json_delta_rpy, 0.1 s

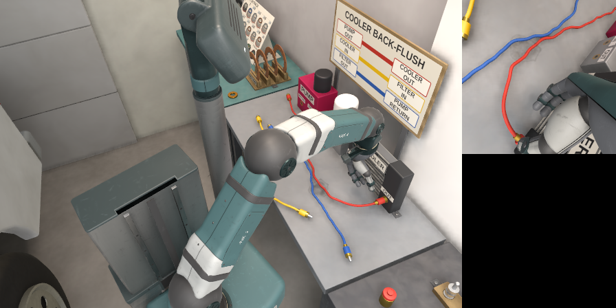R 51 578 860, 58 0 -82, -78 28 -55, 46, tips 15 16 124, 22 77 125, 4 77 125. Base. Camera 404 -67 1696, -61 36 -71, 58 81 -10

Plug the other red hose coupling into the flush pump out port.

{"base": {"forward": -2.7, "left": 0.0, "turn_left": 0.0}}
